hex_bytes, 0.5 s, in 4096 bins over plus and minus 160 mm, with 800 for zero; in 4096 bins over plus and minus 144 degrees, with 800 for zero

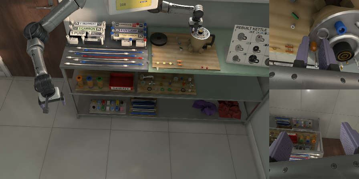R -400 1091 708, 0 100 0, -97 0 -26, 94. L 492 1263 1525, 0 100 0, 100 0 -2, 22. Base. Camera 1456, 2 80 59, 100 -2 0

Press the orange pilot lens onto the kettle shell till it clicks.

800800800800800800000800800800800800800ECF800800800
